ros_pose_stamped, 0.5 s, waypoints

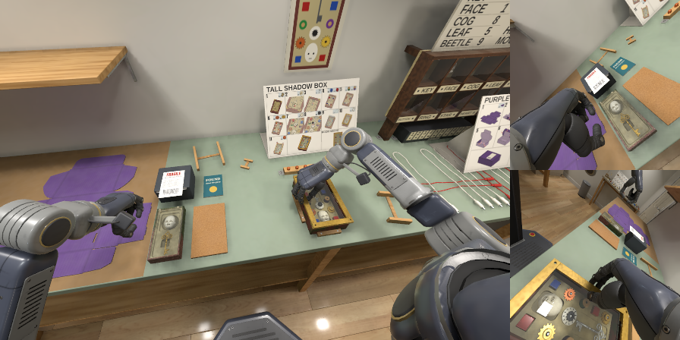R 461 -250 62, -4 0 -100, -4 100 0, 11, tips 15 40 125, 23 66 128, 4 66 127, -9 32 68, -20 34 62. L 408 250 143, 0 0 -100, -99 15 0, 9, tips 18 -30 107, 18 -64 108, 7 -44 74, -10 -40 66, -22 -39 59. Base. Camera 111 -13 618, 67 -11 -74, -17 -99 0
right_pose: {position: {x: 0.4606, y: -0.2497, z: 0.0622}, orientation: {x: 0.021, y: -1.000, z: -0.001, w: 0.018}}
right_gripper: {position: 0.0111}
right_thumb: {thumb_x: 0.0153, thumb_y: 0.0398, thumb_z: 0.1250}
right_index: {index_x: 0.0225, index_y: 0.0663, index_z: 0.1276}
right_middle: {middle_x: 0.0040, middle_y: 0.0656, middle_z: 0.1265}
right_ring: {ring_x: -0.0093, ring_y: 0.0323, ring_z: 0.0680}
right_little: {little_x: -0.0197, little_y: 0.0340, little_z: 0.0618}
left_pose: {position: {x: 0.4083, y: 0.2500, z: 0.1433}, orientation: {x: -0.652, y: 0.758, z: 0.001, w: 0.000}}
left_gripper: {position: 0.0088}
left_thumb: {thumb_x: 0.0177, thumb_y: -0.0299, thumb_z: 0.1066}
left_index: {index_x: 0.0182, index_y: -0.0637, index_z: 0.1076}
left_middle: {middle_x: 0.0066, middle_y: -0.0436, middle_z: 0.0736}
left_ring: {ring_x: -0.0102, ring_y: -0.0402, ring_z: 0.0659}
left_little: {little_x: -0.0217, little_y: -0.0391, little_z: 0.0594}
base: {forward: 0.0000, left: 0.0000, turn_left: 0.000}

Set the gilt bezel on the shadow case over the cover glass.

right_pose: {position: {x: 0.4618, y: -0.2485, z: 0.0616}, orientation: {x: 0.018, y: -1.000, z: -0.016, w: 0.016}}
right_gripper: {position: 0.0000}
right_thumb: {thumb_x: 0.0164, thumb_y: 0.0542, thumb_z: 0.1197}
right_index: {index_x: 0.0216, index_y: 0.0596, index_z: 0.1264}
right_middle: {middle_x: 0.0043, middle_y: 0.0582, middle_z: 0.1238}
right_ring: {ring_x: -0.0094, ring_y: 0.0320, ring_z: 0.0680}
right_little: {little_x: -0.0189, little_y: 0.0340, little_z: 0.0622}
left_pose: {position: {x: 0.4086, y: 0.2499, z: 0.1432}, orientation: {x: -0.652, y: 0.758, z: 0.001, w: 0.000}}
left_thumb: {thumb_x: 0.0177, thumb_y: -0.0300, thumb_z: 0.1066}
left_middle: {middle_x: 0.0066, middle_y: -0.0436, middle_z: 0.0735}
left_ring: {ring_x: -0.0103, ring_y: -0.0402, ring_z: 0.0659}
left_little: {little_x: -0.0215, little_y: -0.0391, little_z: 0.0594}
